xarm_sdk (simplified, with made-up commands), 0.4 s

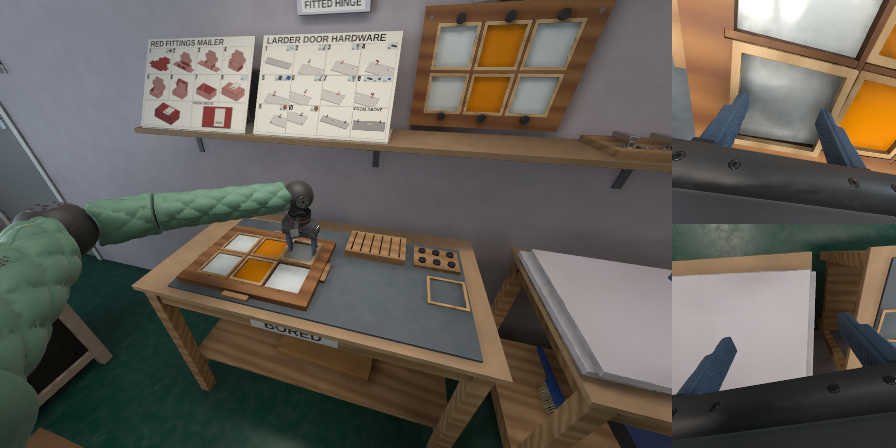R 485 -560 286, 0 0 -100, 0 100 0, 110. L 795 190 44, 6 4 -100, 17 98 5, 73. Base. Head 6 32. Camera 148 7 566, 84 9 -54, 10 -99 0
right.set_servo_cartesian([484.7, -559.6, 286.2, 180.0, -0.1, -180.0])
right.set_gripper_position(850)
left.set_servo_cartesian([795.0, 189.6, 43.8, 177.3, 3.1, 170.2])
left.set_gripper_position(561)
base.move(0.0, 0.0, 0.0)
head.move(5.9, 32.0)

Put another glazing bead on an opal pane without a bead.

right.set_servo_cartesian([484.8, -559.9, 286.0, 179.9, -0.1, -180.0])
left.set_servo_cartesian([794.8, 189.6, 35.3, 179.7, 0.6, 170.4])
left.set_gripper_position(583)
